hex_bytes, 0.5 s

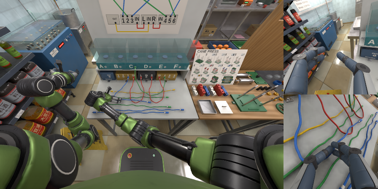R -182 654 411, 68 68 28, 65 -38 -66, 0, tips 0 -2 146, 12 9 147, -12 10 145. L -448 377 424, -53 35 77, 83 40 40, 30, tips 0 24 145, 12 -23 147, -12 -23 147. Base. Head 0 55. Camera 1503, 0 82 57, 100 0 0

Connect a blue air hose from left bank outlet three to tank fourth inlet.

7DC7EF8168057F77F9FFF800800800800800800800800800800800800800800800C34800800800800800800800800800800800800800800
